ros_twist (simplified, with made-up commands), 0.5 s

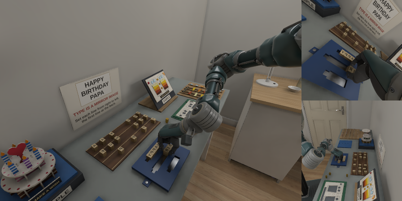R 392 -141 831, 3 2 -100, 96 -29 2, 9, tips 15 30 124, 15 62 125, 6 46 62, -10 42 56, -22 42 51. Base. Camera 344 265 1284, 24 -84 -49, -96 -28 1

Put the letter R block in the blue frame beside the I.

twist: {linear: {x: 0.000, y: 0.000, z: 0.000}, angular: {x: 0.00, y: 0.00, z: 0.00}}
gripper: {position: 0.011}
thumb: {thumb_x: -0.001, thumb_y: -0.026, thumb_z: 0.007}
index: {index_x: -0.004, index_y: 0.022, index_z: 0.007}
middle: {middle_x: 0.000, middle_y: 0.000, middle_z: 0.000}
ring: {ring_x: 0.000, ring_y: 0.000, ring_z: 0.000}
little: {little_x: 0.000, little_y: 0.000, little_z: 0.000}
cmd_vel: {linear: {x: 0.000, y: 0.000}, angular: {z: 0.000}}
